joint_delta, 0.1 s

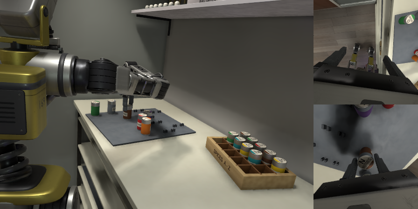R joints 71 47 -64 75 -105 98 145, 527 -328 70, 0 0 -100, -86 51 0, 49. L joints 117 20 -91 92 -64 97 -106, 402 37 272, 0 0 -100, 0 -100 0, 110. Torso joints 393. Base. Camera -685 -275 444, 95 -16 -27, -14 -99 10

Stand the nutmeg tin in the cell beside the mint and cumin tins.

R500500500500500500500489 B500500500
